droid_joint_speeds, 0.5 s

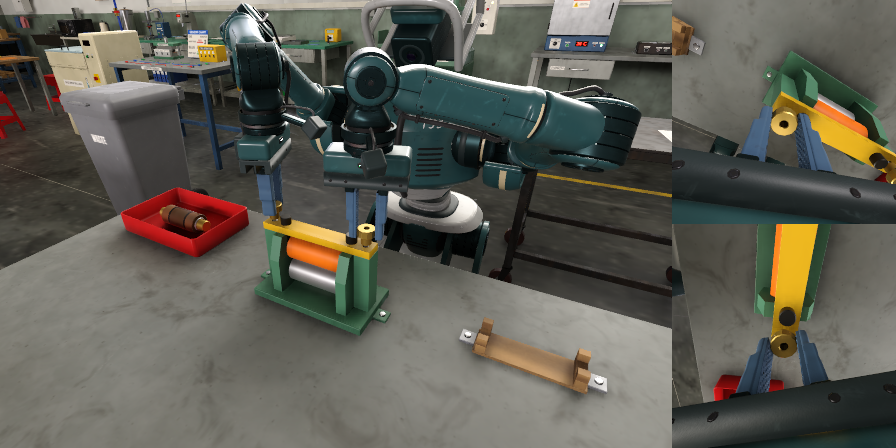R joints 139 15 -128 81 -40 82 115, 476 -84 1009, 0 0 -100, 93 36 0, 27. L joints 113 23 -88 82 -70 104 -101, 474 87 1006, 0 0 -100, 30 -95 0, 26. Torso joints 246. Base. Camera 912 303 1294, -74 -45 -50, -51 86 -2

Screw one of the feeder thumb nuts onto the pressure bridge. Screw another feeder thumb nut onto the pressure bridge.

[0.06, -0.04, -0.09, 0.00, 0.08, -0.05, 0.85, 0.67, 0.05, 0.01, -0.06, 0.00, 0.04, -0.04, -0.91, 0.67, -0.002, 0.000, 0.000, 0.000]
